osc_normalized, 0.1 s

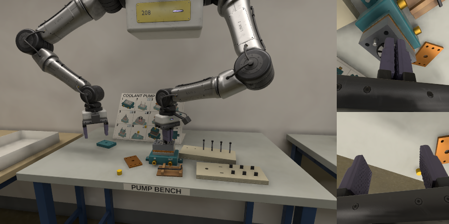R 119 -301 990, 0 0 -100, -57 82 0, 72. L 109 16 979, 0 0 -100, 69 -72 0, 3. Base. Camera 817 111 1240, -97 -13 -21, -13 99 -1

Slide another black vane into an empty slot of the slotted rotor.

[0.000, 0.000, 0.000, 0.000, 0.000, 0.000, -0.53, 0.001, 0.004, -0.008, 0.000, 0.000, 0.000, 1.00, 0.000, 0.000, 0.000]
